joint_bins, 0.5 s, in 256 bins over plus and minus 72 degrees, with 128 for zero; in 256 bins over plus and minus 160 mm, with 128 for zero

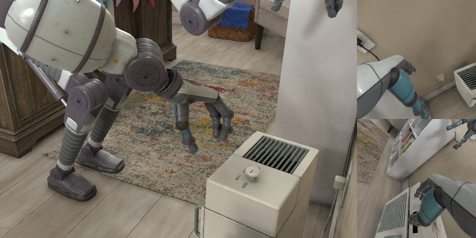R joints 105 70 -103 107 84 -14 -37, 674 -309 531, 28 -1 -96, 44 89 12, 57, tips 21 19 153, 30 96 154, 6 97 155. L joints 76 2 -23 107 2 -107 24, 800 16 787, 0 0 -100, -100 0 0, 119, tips 21 14 152, 30 -130 154, 6 -130 154. Torso joints 245. Camera 966 -1037 993, -40 79 -46, 89 45 0

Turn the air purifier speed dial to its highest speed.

130 117 143 101 177 87 79 122 128 128 128 128 128 128 128 128 128 128 128 128 128 128 128 128 255 128 128 128 128 128 128 128 128 128 129
